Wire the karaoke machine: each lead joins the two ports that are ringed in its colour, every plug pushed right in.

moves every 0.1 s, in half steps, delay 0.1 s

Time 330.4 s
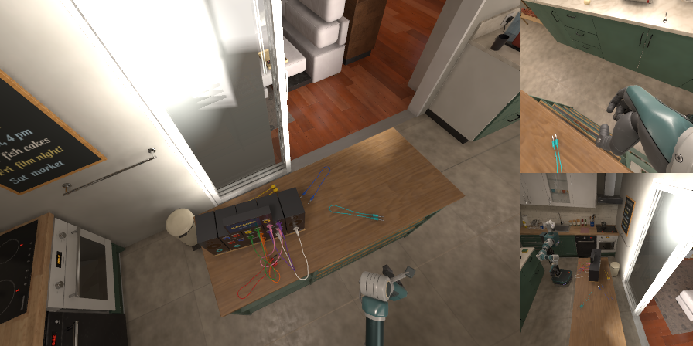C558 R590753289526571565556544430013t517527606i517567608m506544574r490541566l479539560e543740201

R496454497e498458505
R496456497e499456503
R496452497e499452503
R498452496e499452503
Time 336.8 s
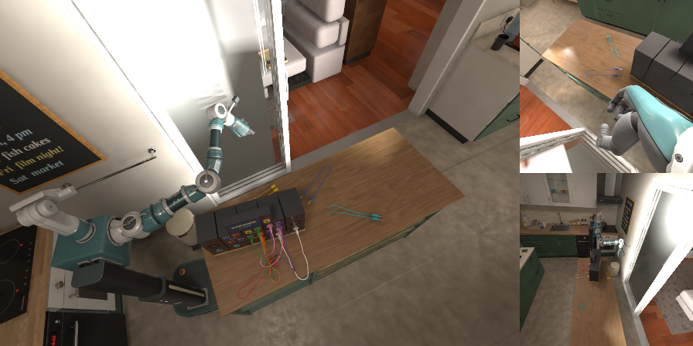C558 R453732470520571567562544434013t517527606i517567608m506544574r490541566l479539560e415716376

B529498501
B523499501
B516499501
B510499501
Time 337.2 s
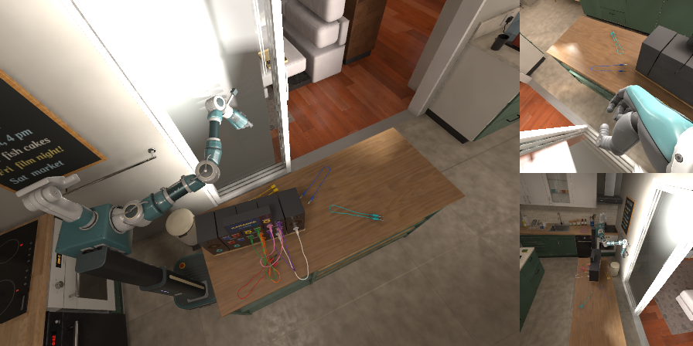C558 R451732482520571567562544435013t517527606i517567608m506544574r490541566l479539560e413716389

hold
hold
hold
hold
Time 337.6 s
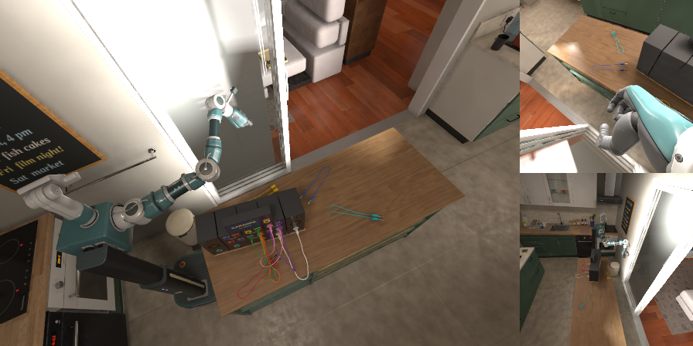C558 R451732483520571567562544435013t517527606i517567608m506544574r490541566l479539560e412716391

hold
hold
hold
hold
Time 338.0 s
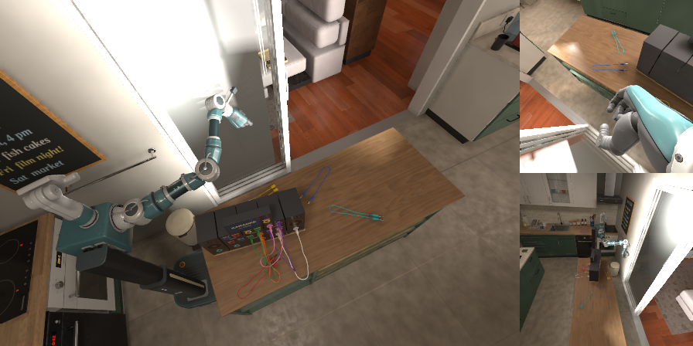C558 R451732484520571567562544435013t517527606i517567608m506544574r490541566l479539560e412716392

hold
hold
R498508496499500498500
R501530497496502497500
R507558496495504494500
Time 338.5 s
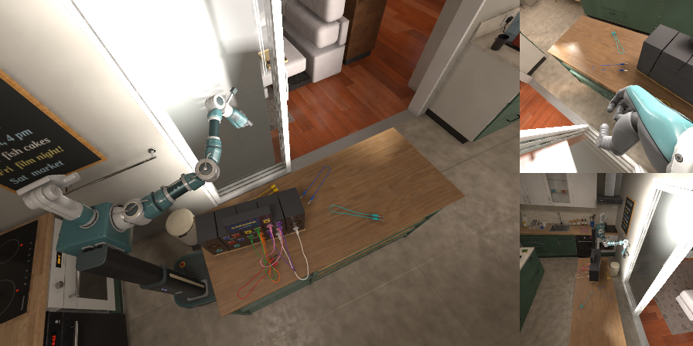C558 R451733484521572567562543435013t517527606i517567608m506544574r490541566l479539560e412717392

R512586492492506493500
R515612486488506490500
R519634475486508489500
R524650459485508488500
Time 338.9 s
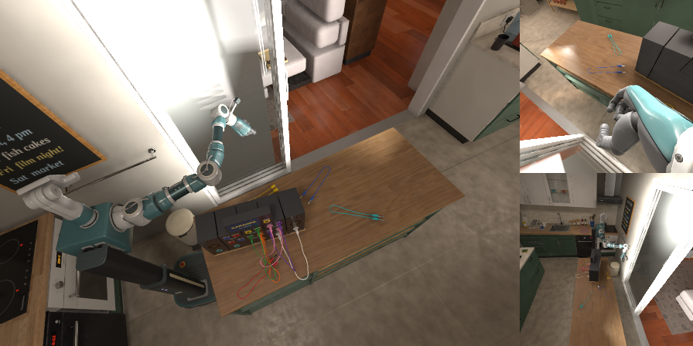C558 R454753482528575561561535429013t517527606i517567608m506544574r490541566l479539560e413721390

R529662438483508488500
R533668419483506488500
R535666400481506489500
R537656383481508489500
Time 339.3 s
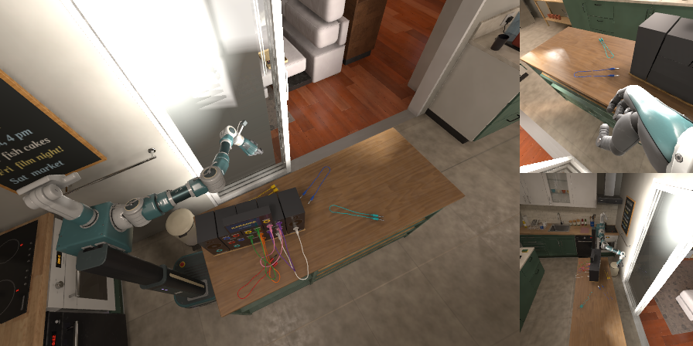C558 R461788469537578550560521423013t517527606i517567608m506544574r490541566l479539560e415727386

R536638372482508491500
R535618368483508493500
R532598372484508495500
R529576385485506496500
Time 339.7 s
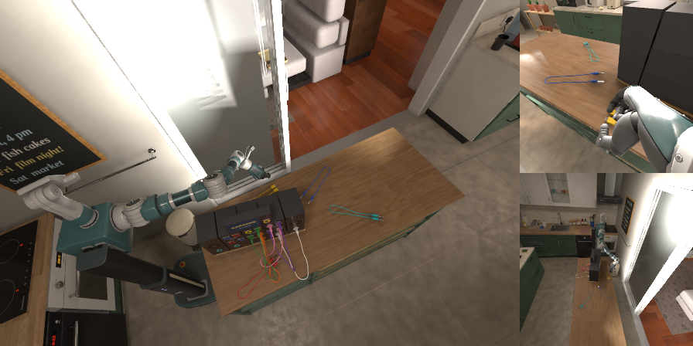C558 R469816443545581538556507418013t517527606i517567608m506544574r490541566l479539560e418730380

R521554404490506498500
R514534430493504499500
R508516458
hold
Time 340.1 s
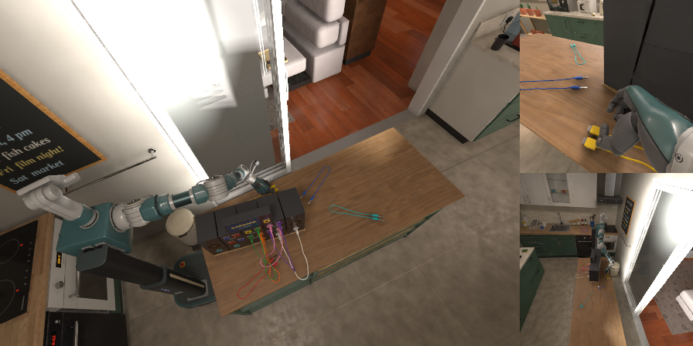C558 R474827425547583530553501415013t517527606i517567608m506544574r490541566l479539560e419730376

R497498495
hold
R497498499
R497500499t500496500i500503500
R494504505500502500500t499491501i499509500
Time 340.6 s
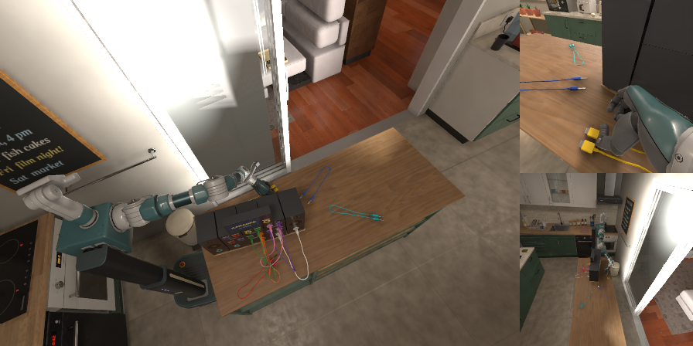C558 R474827424547583530553500415013t517527606i517567608m506544574r490541566l479539560e419730375

R491512509t498486504i498513504
R485520519t498485511i498516512
R481528525t499486515i499512516
R479532529t500490512
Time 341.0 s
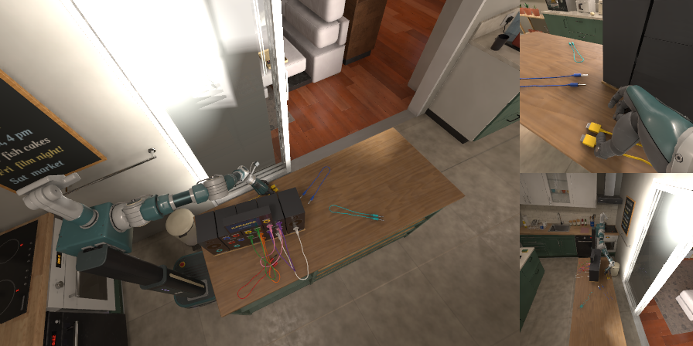C558 R472830427547583530553500415038t515511615i515584617m506544575r490541566l479539560e418732378

R480532528i500503505e476534541
R486524521499502498500t501498502i500502501
R489514514t501499501
hold
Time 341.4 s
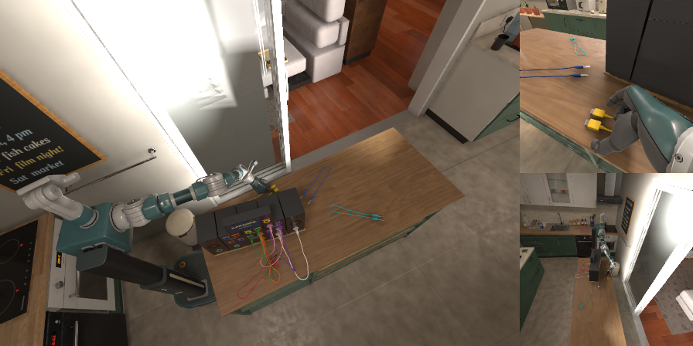C558 R469836433548583529552500415048t516504624i515590625m506544575r490541566l479539560e414738385

Rt499500500
hold
hold
R487500506501498502500
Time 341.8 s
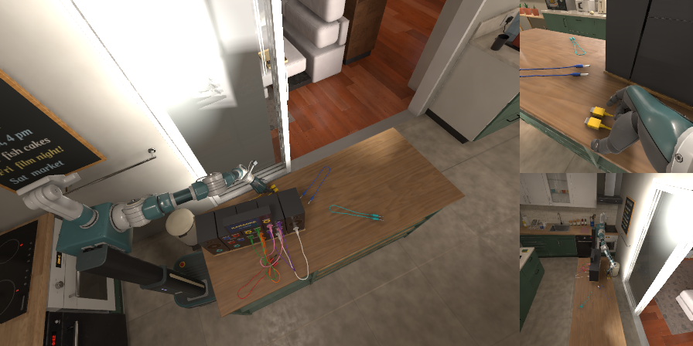C558 R469837433548583529552499414049t515503624i515590625m506544575r490541566l479539560e413740386

R479504515
R473510522
R475514522500498500500
R482516513
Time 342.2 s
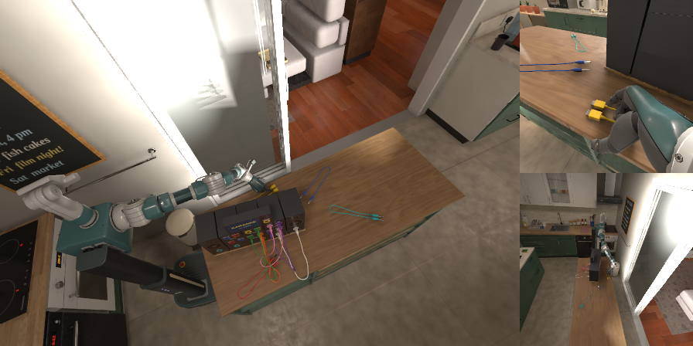C558 R465839436547583529553500415049t515503624i515590625m506544575r490541566l479539560e412741388

R492514502
hold
R498500496
hold
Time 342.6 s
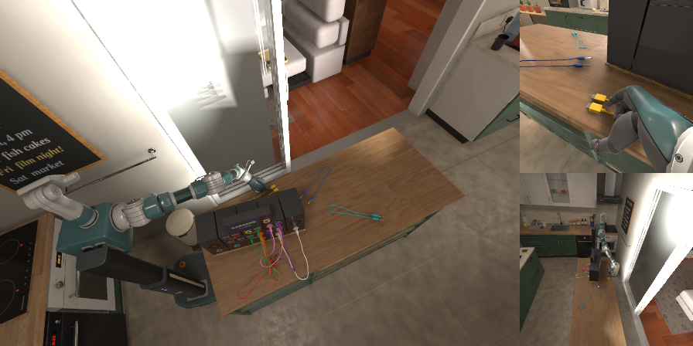C558 R464841438547583529553500415049t515503624i515590625m506544575r490541566l479539560e410743390

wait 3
R499500498
R498504496
R498506496
R498506496
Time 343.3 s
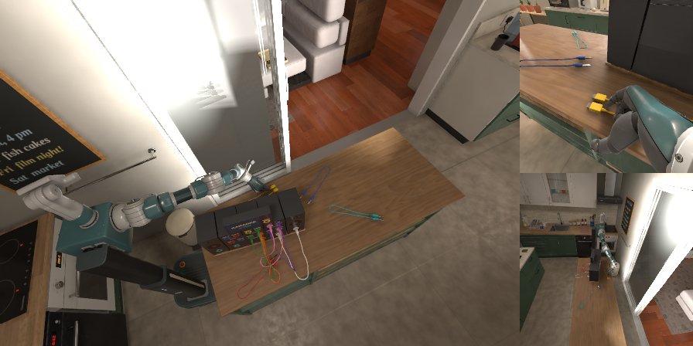C558 R464842438547583530553500415049t515503624i515590625m506544575r490541566l479539560e410744390

R498506496
R496506497
R496504497
R496506497
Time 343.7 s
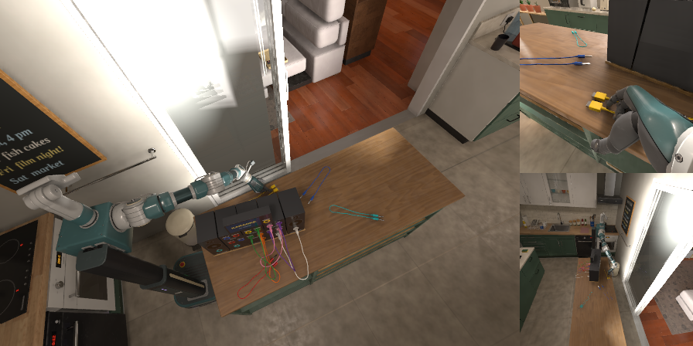C558 R464844438547583530553500415049t515503624i515590625m506544575r490541566l479539560e409745391

R498496496
hold
R501496497i499499500
hold
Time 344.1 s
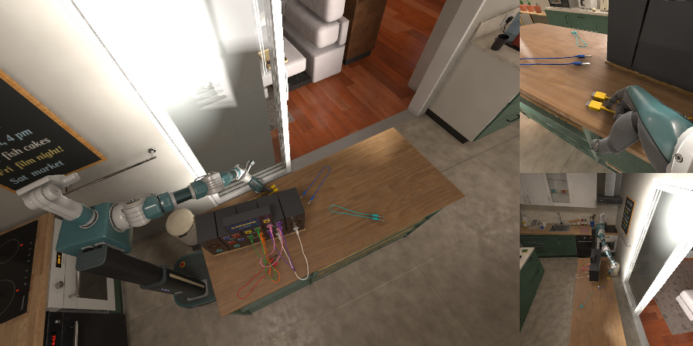C558 R464843438547583529553500415049t515503624i515591625m506544575r490541566l479539560e409745391

hold
hold
R506496499
R516494501502500499500
R524496495
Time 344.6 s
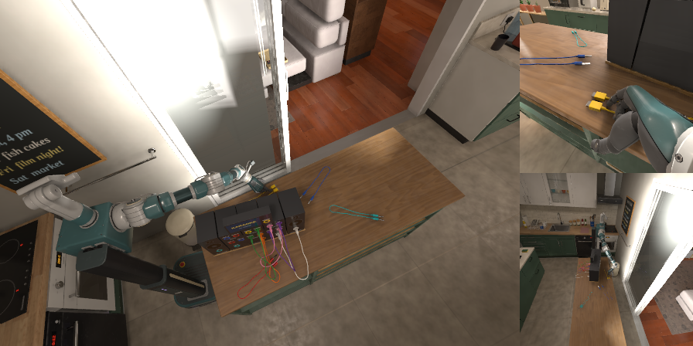C558 R464843438547583530553500415048t515503624i515590625m506544575r490541566l479539560e409745391

R529496486
R532496479
R530496480
R518498487
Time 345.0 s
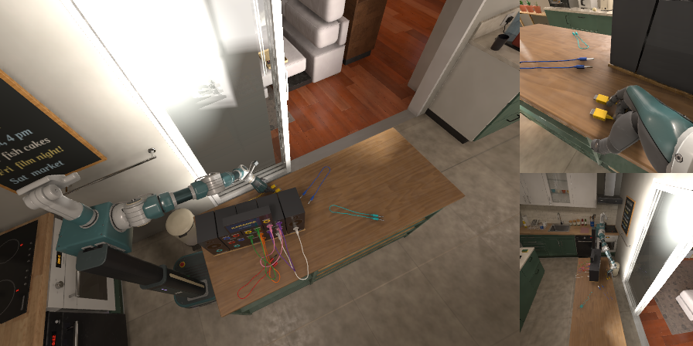C558 R470843436547583530553500415048t515503624i515590625m506544575r490541566l479539560e409746390

hold
hold
hold
hold
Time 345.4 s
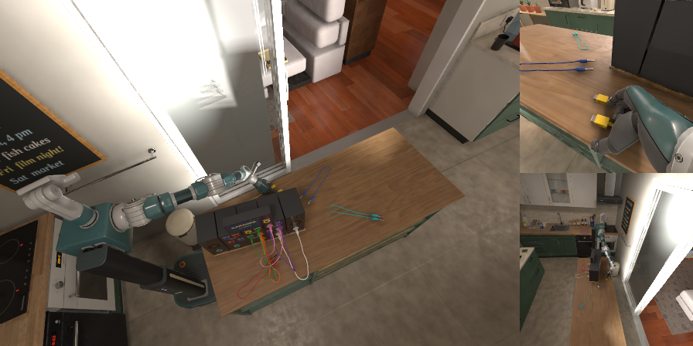C558 R473843435547583530553500415048t515503624i515590625m506544575r490541566l479539560e409746390

hold
hold
hold
Rt500503497i500495492
R498496496t501508490i501489483
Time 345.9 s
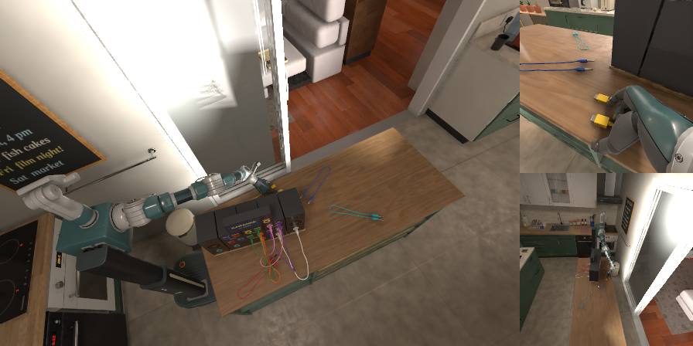C558 R473843435547583530553500415048t515504624i515589625m506544575r490541566l479539560e409746390

Rt501511483i501490484
R499498498t501509486i502491491
R499500498t501510492
R499502498t500508497
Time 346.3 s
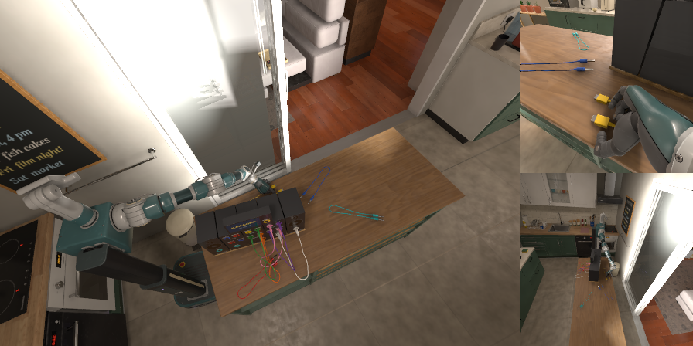C558 R473843435547583530553500415028t516516608i516575608m506544575r490541566l479539560e409746390

R499502498t500504499i500496500
R497502499t500502500
R499502498
R499502498t500499500i501497499
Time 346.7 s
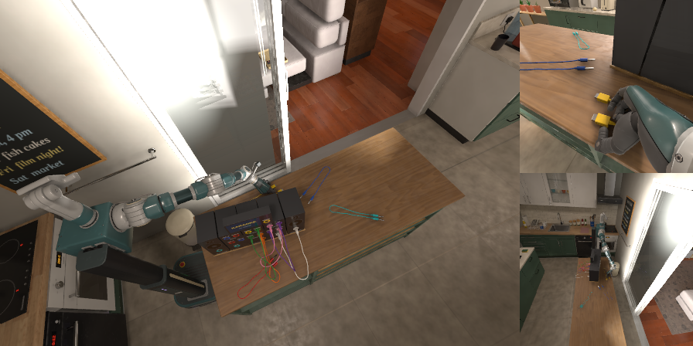C558 R473844435547583530553500415020t517522607i517571608m506544575r490541566l479539560e409747390

R499502498t500506498i501492497m500500497r500500498l500501498
R496502497t500501500i500501500m500499500r500499500l501500500
R496502497m500500501r500500501
R496502497l500500501
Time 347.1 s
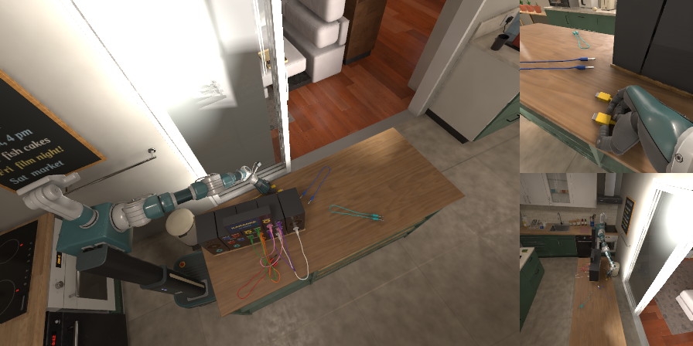C558 R473845436547583530553500415015t517525606i517568607m506543574r490540565l479539559e408748391

R498502496
R498502496
hold
hold
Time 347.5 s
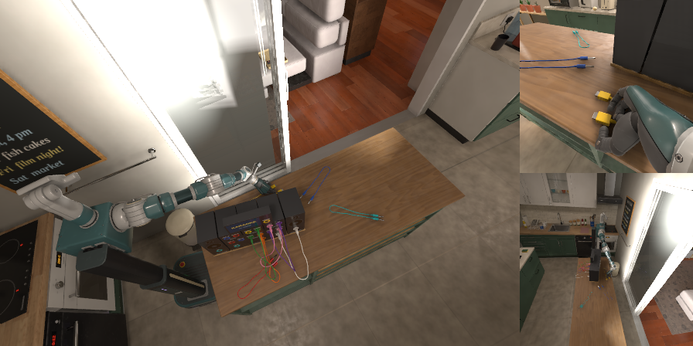C558 R473846436547583530553500415019t517524607i517571608m506544575r490540566l479539560e407749391

hold
R497498495
R498502496
R498504496
R496506497
R496506497
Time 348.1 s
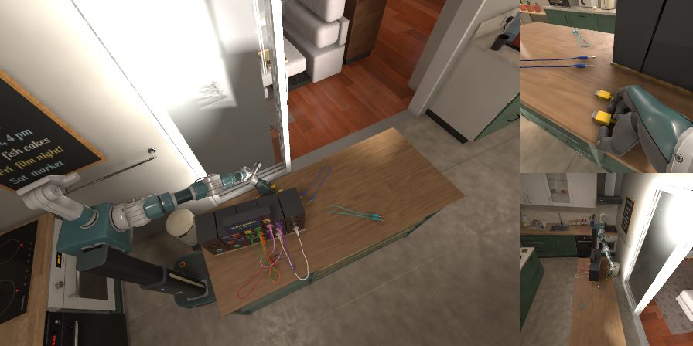C558 R474847436547583530553500415019t517524607i517571608m506544575r490540566l479539560e407750392

R496506497
R496496497
hold
hold
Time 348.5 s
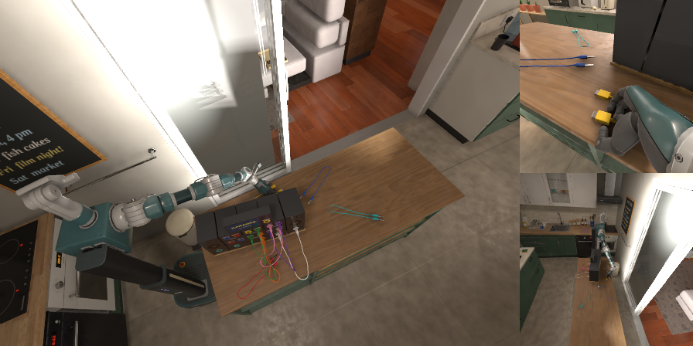C558 R473848435547583530553500415019t517524607i517571608m506544575r490540566l479539560e406751392

hold
hold
hold
Rt501505500i501495500
hold
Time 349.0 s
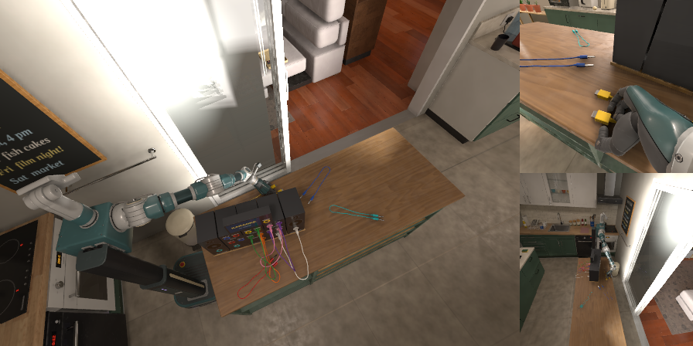C558 R473847436547583530553500415019t517524607i517571608m506544575r490540566l479539560e407751392

Ri500495500
Ri500495500
Rt500501500i500495500
Rt500502500i501495500
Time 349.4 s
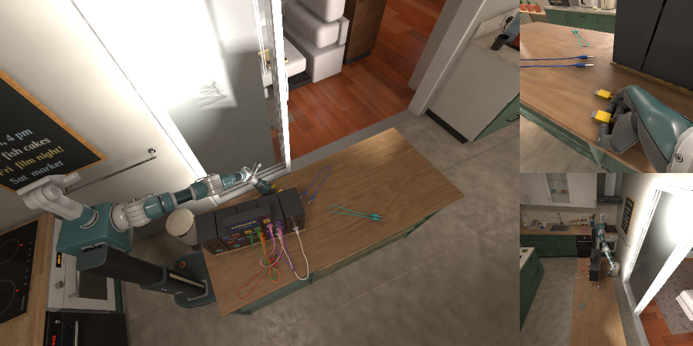C558 R473847436547583530553500415011t518529607i518564608m506544575r490540566l479539560e407751392

Rt500503500i501495500
R496500497t500501499i501498499m500500499r500500499
R496502497t500504497i501495497m500500497r500500497l500500498
Rt500508496i501492495l501500497
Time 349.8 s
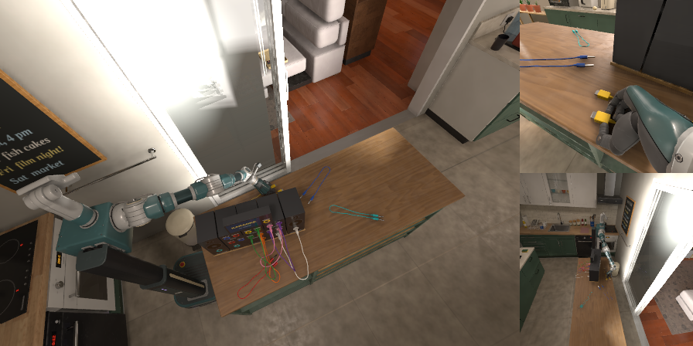C558 R474847436547583530553500415008t518529607i518561609m506544575r490541566l479539560e406751392

Rm500500497r500500497
R496502497t501509496i502490495m500500497r500500497l501501497
Rm500500497r500500497
Rm500500497r500500497l500500498
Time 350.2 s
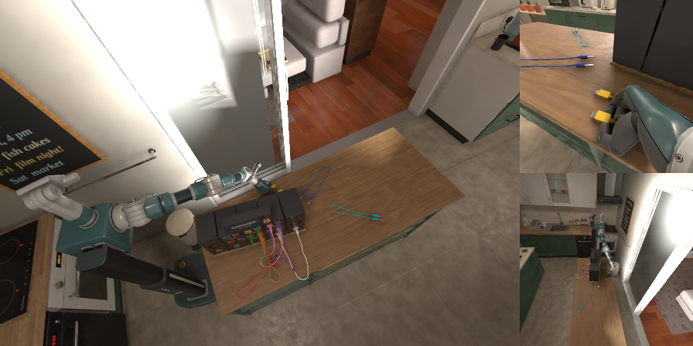C558 R474848436547583530553500415007t518531606i518561608m507544571r490540562l479540556e406751392

Rt500509496m500500497r500500497l500500498
hold
Rm500500497r500501497l500501498
R498502496
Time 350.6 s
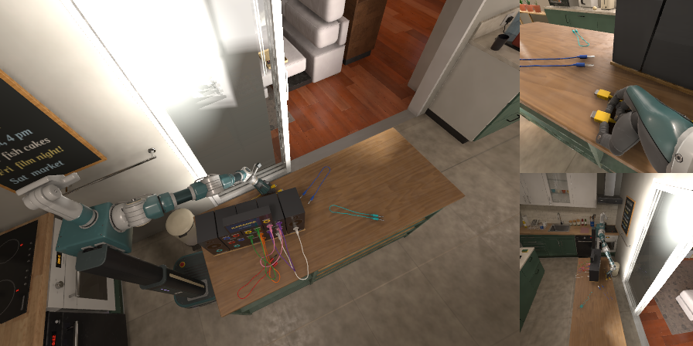C558 R473848435547583530553500415007t519531607i519561608m507544566r491541558l479540553e406751392

Rm500500497r499501498l500501498
hold
R496502497
Rm500501499r500502499
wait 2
R498496496t500510495i501488494
R498494496t501513493i502485492
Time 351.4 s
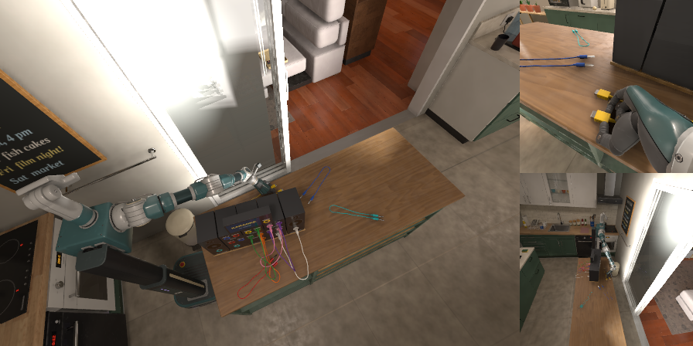C558 R473848435547583530553500415007t519531606i519561608m507545563r490543556l478541551e406751392

R498484496t501514493
R496472497t501514493i500484491
R496456496502498499500t502515492
R496442496503496496500
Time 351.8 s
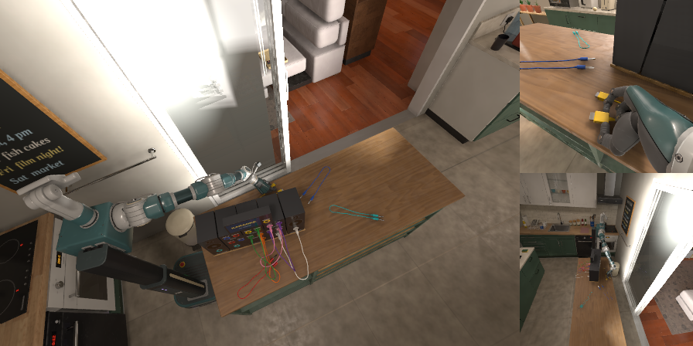C558 R473844436547583530553500415007t517531607i520561609m507545563r490543556l478541551e408748391

R496420496506496495500
R493406495508494494500
R490392494512492492500
R490386494512490492500
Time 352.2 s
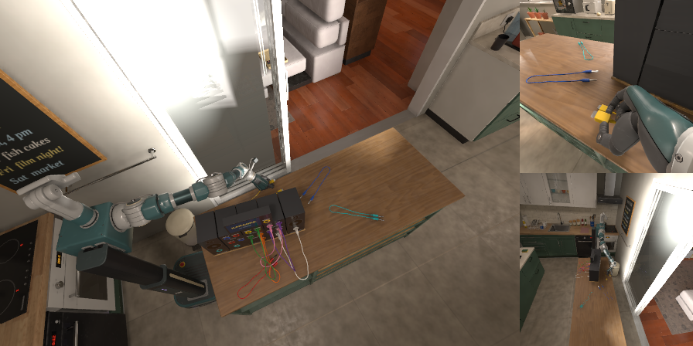C558 R472828435549580535557502418007t518531607i518561609m507545563r490543556l478541551e416736383

R491382496512490492500
R491384496512490492500
R491384496512490492500
R491384496512492492500
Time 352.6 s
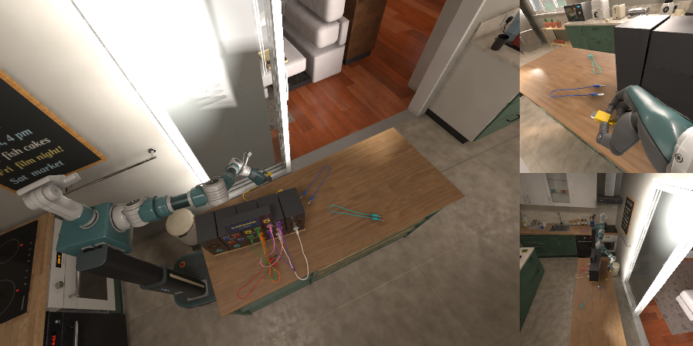C558 R471804435550573546563505422007t519531607i518561609m507545563r490543556l478541551e422723368

R491384496512492489500
R491386496512490489500e505476439
R491384496512490492500
R491384496512490492500
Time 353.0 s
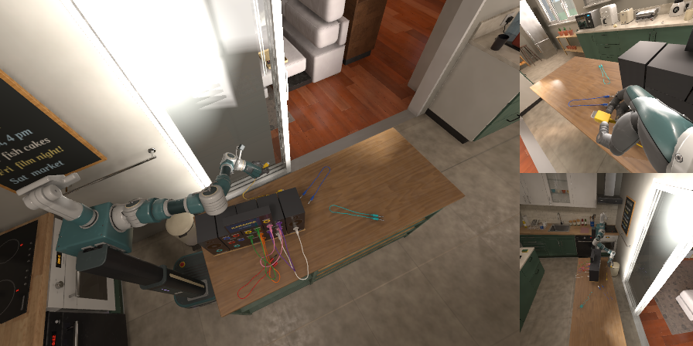C558 R469780435552566555568507427007t519531607i518561609m507545563r490543556l478541551e424715355

R491384496512490492500
R489384496513490491500
R490384498513492491500e495488455
R490384498511492490500e495492464
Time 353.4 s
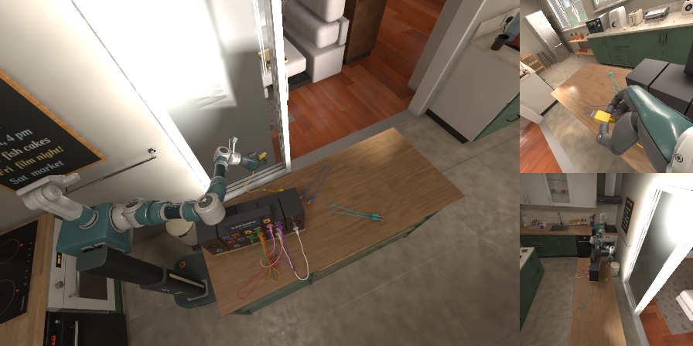C558 R468755435551558564573509433007t519531607i518561609m507545563r490543556l478541551e423710343

R492386497511490490500e495492467
R492386497512490492500e495492467
R490384498513490491500e495496473
R490384498513490491500e496498479
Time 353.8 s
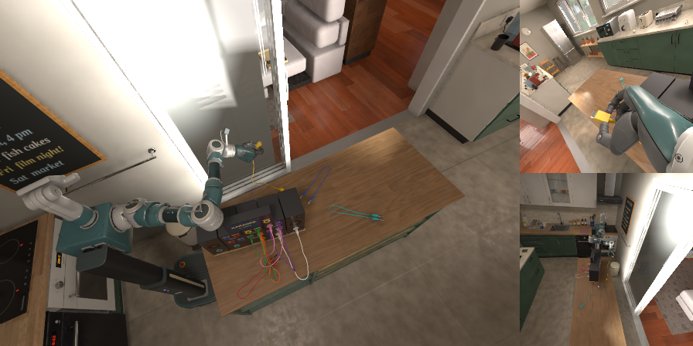C558 R466732435550550571578510438007t518531607i518561609m507545563r490543556l478541551e422708335

R492384497512490489500e497498486
R490384498512492492500e499500494
R490384498512492492500e500498500
R490386498512490492500e500498504
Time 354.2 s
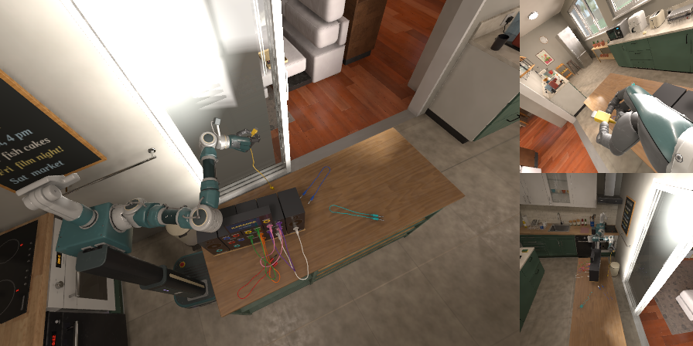C558 R465707435548540578582510444007t518531607i518561609m507545563r490543556l478541551e421707332

R490384498512490489500e501498506
R490384498512490489500e503498519
R490384498513490491500e503494523
R490386498513490491500e504496530
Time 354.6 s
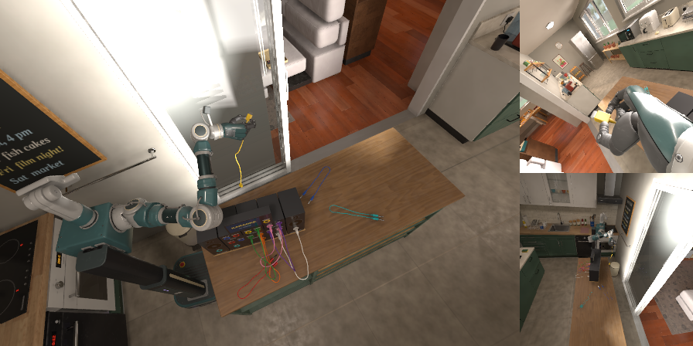C558 R464683435545531584587509451007t519531607i518561609m507545563r490543556l478541551e421707334

R490386498513490491500
R490386498511492490500
R490384498511492490500
R490384498513490491500
